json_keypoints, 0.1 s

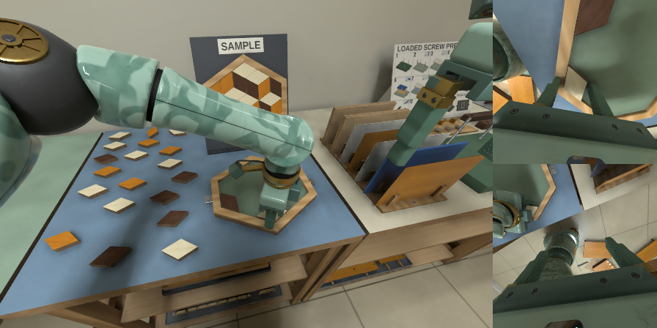R 379 -257 280, 0 0 -100, 0 -100 0, 110. L 468 -85 33, 1 1 -100, 93 -38 0, 54. Base. Camera 222 -6 421, 73 -5 -68, -7 -100 0
{"right": {"points": [379.0, -256.5, 399.8, 378.9, -191.5, 279.8, 378.9, -321.5, 279.8]}, "left": {"points": [467.4, -86.4, 152.6, 502.4, -99.2, 32.6, 433.9, -71.2, 32.5]}, "base": [0.0, 0.0, 0.000]}

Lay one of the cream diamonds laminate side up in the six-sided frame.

{"right": {"points": [378.9, -256.4, 399.8, 378.8, -191.4, 279.8, 378.8, -321.4, 279.8]}, "left": {"points": [467.1, -86.5, 152.3, 502.9, -99.5, 32.3, 432.8, -70.9, 32.2]}, "base": [-0.1, 0.2, 0.000]}
